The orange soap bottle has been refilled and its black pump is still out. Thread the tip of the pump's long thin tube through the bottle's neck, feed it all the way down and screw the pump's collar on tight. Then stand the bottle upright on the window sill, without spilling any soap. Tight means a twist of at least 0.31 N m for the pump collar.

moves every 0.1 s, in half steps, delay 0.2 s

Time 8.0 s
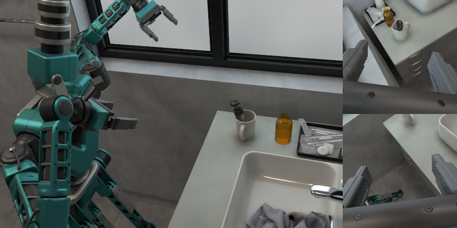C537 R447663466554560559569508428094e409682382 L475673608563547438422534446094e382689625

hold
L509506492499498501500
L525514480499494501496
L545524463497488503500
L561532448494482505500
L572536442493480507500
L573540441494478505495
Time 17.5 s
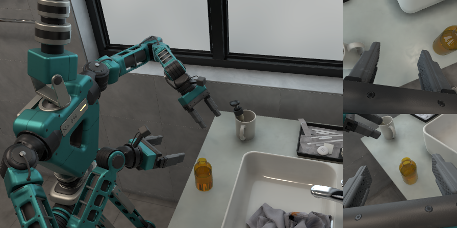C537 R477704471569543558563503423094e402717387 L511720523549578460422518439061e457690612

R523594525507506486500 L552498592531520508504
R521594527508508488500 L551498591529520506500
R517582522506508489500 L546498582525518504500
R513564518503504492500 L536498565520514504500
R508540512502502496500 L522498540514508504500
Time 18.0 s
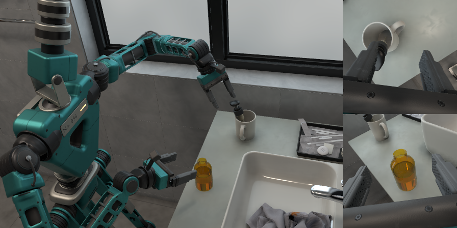C537 R485729477577530556558501419094e393736398 L525719548536590474411525461065e456687614

R504518504500502497500 L509500516
hold
hold
hold
hold
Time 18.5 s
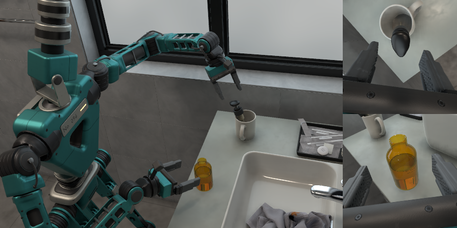C537 R487739480580526554556500417094e389743403 L530719558532593481408526470065e457687612

L500500500
R501498499
hold
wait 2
R505510503500500500497e495510515 L501500499500494503500
R511524506500500500490e491520526 L501502499498486504500
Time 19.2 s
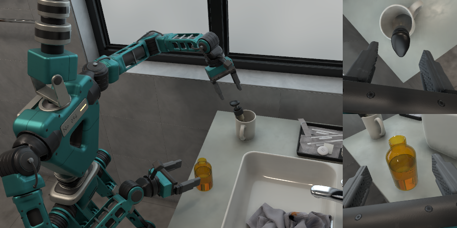C537 R487738480580526554556500417094e389742403 L530719558532593481408526470065e457687613

R515540511e494522532 L502502496498478507500
R520546514500500500492e498524537 L502506496498472510500
R527540519e508520536 L507522493499476508500
R531528520 L513544494500484506494
R534518523 L518556490
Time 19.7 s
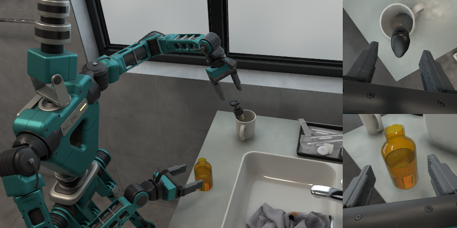C537 R490746482580526554556500417081e388747410 L531720557530594485413521456065e460687611

R534512523 L519560491499498501488
R531510520 L515554492500500500500
R526510517500500500496 L512544495500500500497
R519506512 L510532496
R511502509 L507520496
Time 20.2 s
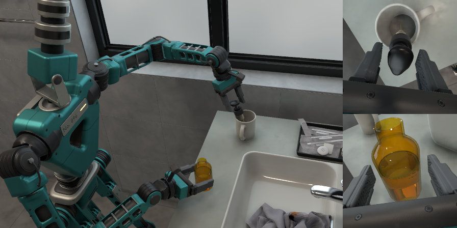C537 R499751488580526554557500417081e395749417 L535734555528595487415518450053e462691607

R505502503 L503510497
hold
hold
R500498500500500500460 L500500500500500500460
R500500500500500500460 L500500500500500500460
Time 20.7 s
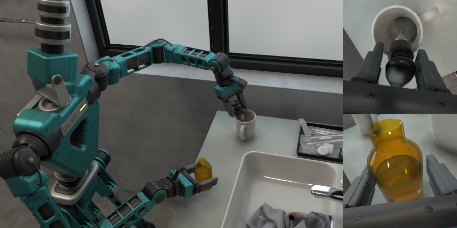C537 R502752490580526555557500417077e398749420 L537739554528595487415518450050e463693606

R500500500500500500460 L500500500500500500460
R500500500500500500490 L500500500500500500461
R500500500501500501490
R500500500501500501490
hold
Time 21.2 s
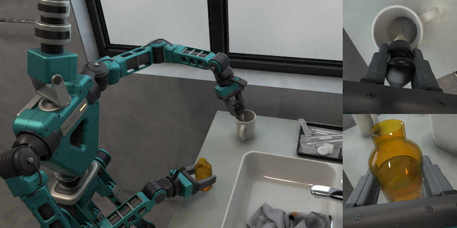C537 R502752490580526555557500418062e398749420 L537739554528595487415518450036e463693606

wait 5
R499502501
hold
hold
L500484500
L500464500
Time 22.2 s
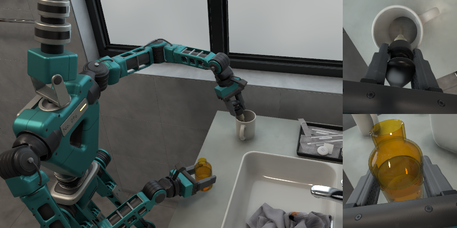C537 R502752490580526555557500418062e398749420 L537739554528595487415518450036e463693606

L497440500500496500500
L494422500498490504500
L493408501498484507500
L490404501497478508500
L482416486495472510500
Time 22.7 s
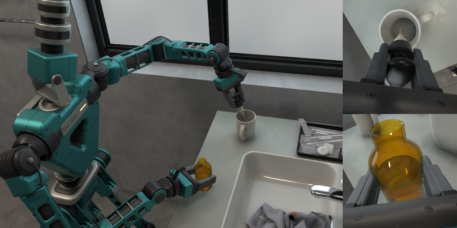C537 R502752490580526555557500418062e398749420 L536727554528595487417517447036e464690606

L475432469496468511500e523474474
L465454443498464513500e527480468
L457472421498460513500e529488458
Re500502500 L454482412498458513500e531482454
L453484411496458514500e525466456
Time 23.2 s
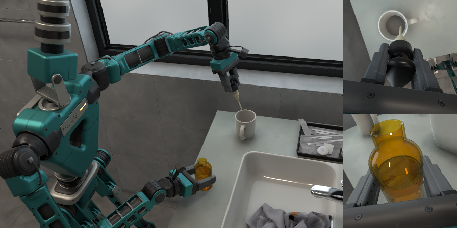C537 R502752490580526555557500418062e398749420 L530706547522597490434508426036e470683599

L453484411495458512500e523452453
L453486411496458511500e520450450
L453492414498458513500e519456446
L453498414498460513500e519468440
L453504411499460511500e517470437
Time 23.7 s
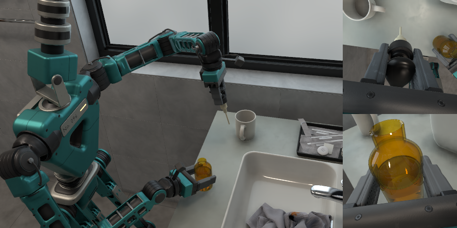C537 R502752490580526555557500418062e398749420 L517701523513599495467500406036e477674586

L453506411501462510500e514470431
L453506411501462510500e513478427
L454508415501464510500
L462506430501470507500
L472504450501478504500
